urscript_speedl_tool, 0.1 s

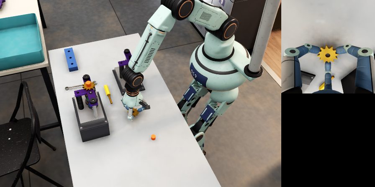R -30 1127 878, 0 100 0, -95 0 -31, 46, tips 0 -32 135, 27 15 133, -27 15 133. Base. Camera 1147, 0 75 67, 100 -1 0

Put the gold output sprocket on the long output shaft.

speedl(in_tool([-0.107, 0.027, -0.192, 0.00, 0.00, 0.00]), a=5)
rq_move(199)
set_thumb([0.000, 0.000, 0.000])
set_index([0.000, 0.000, 0.000])
set_middle([0.000, 0.000, 0.000])
set_base([0.000, 0.000, 0.00])
